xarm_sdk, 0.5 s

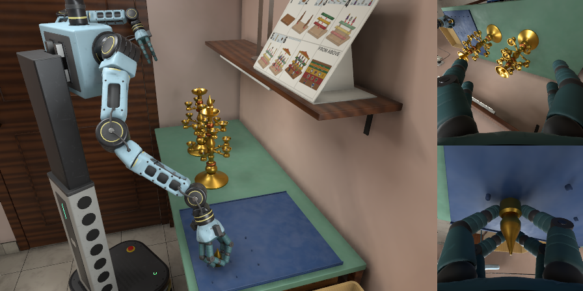R 60 -691 34, -1 -47 -88, 100 -2 0, 23, tips 19 -19 130, 19 20 130, -19 7 126, -19 -7 126. L 460 199 486, -2 -59 -81, 56 66 -50, 112, tips 19 66 131, 19 -66 131, -19 -66 131, -19 66 131. Base. Camera -424 -1176 782, 63 63 -45, 71 -71 -1
right.set_servo_cartesian([60.2, -690.8, 33.9, 179.9, 28.0, 89.1])
right.set_gripper_position(172)
right.move_thumb(18.8, -18.9, 130.2)
right.move_index(18.6, 19.9, 130.4)
right.move_middle(-18.6, 6.9, 126.0)
right.move_ring(-18.6, -7.1, 126.1)
left.set_servo_cartesian([460.0, 199.0, 485.7, -148.4, 18.6, 151.0])
left.set_gripper_position(850)
left.move_thumb(18.6, 66.1, 131.0)
left.move_index(18.6, -66.1, 131.0)
left.move_middle(-18.6, -66.1, 131.0)
left.move_ring(-18.6, 66.1, 131.0)
base.move(0.0, 0.0, 0.0)

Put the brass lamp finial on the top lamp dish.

right.set_servo_cartesian([92.4, -669.7, 90.1, 179.9, 25.1, 92.9])
right.set_gripper_position(57)
right.move_thumb(18.8, -8.2, 127.3)
right.move_index(18.6, 3.9, 125.4)
right.move_middle(-18.6, 4.4, 124.8)
right.move_ring(-18.6, -3.8, 125.7)
left.set_servo_cartesian([459.9, 199.4, 485.7, -148.4, 18.7, 151.1])
